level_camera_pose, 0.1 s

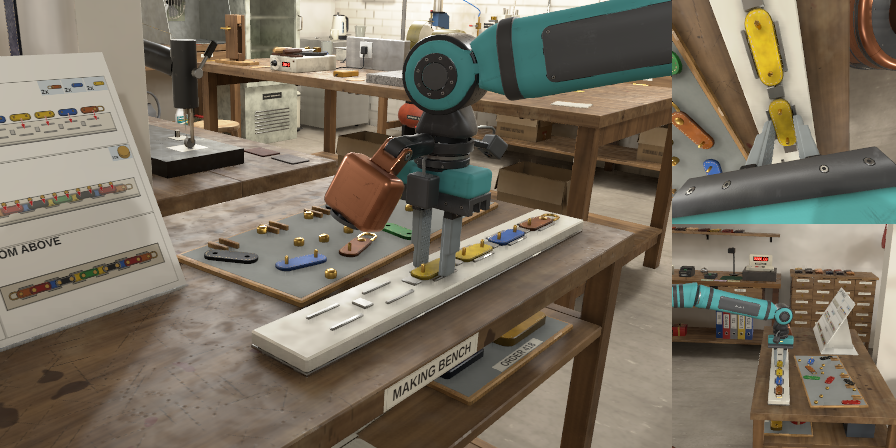R 126 298 755, 0 100 0, 73 0 -68, 27. Camera 333, 1 32 95, 100 -2 0
R531574439500600500573500432027

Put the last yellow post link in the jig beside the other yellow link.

R532574439500600500573500432040
